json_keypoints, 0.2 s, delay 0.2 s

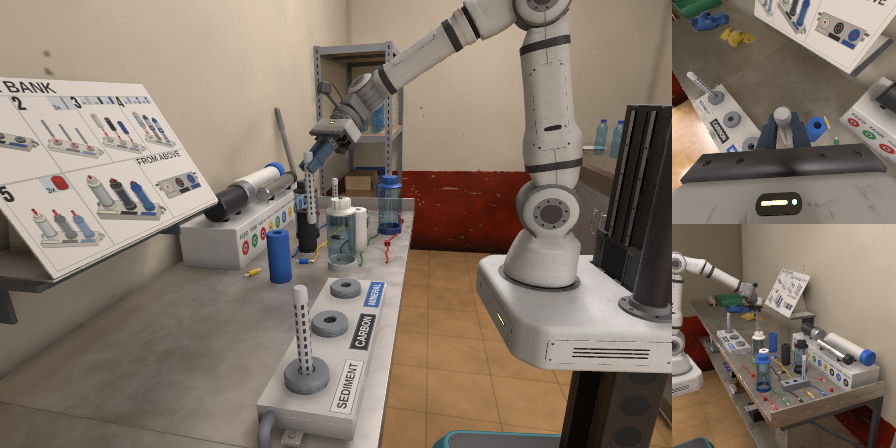R 566 14 284, 55 52 -65, 69 -73 0, 18. Base. Camera 431 832 413, 9 -95 -30, -100 -9 -3
{"arm": {"points": [499.7, -48.7, 361.6, 553.1, 28.2, 284.1, 579.5, 0.4, 284.1]}, "base": [0.0, 0.0, 0.000]}

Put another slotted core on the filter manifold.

{"arm": {"points": [488.4, 37.0, 324.4, 534.2, 117.3, 247.2, 550.4, 105.5, 247.2]}, "base": [-0.1, 0.0, 0.000]}
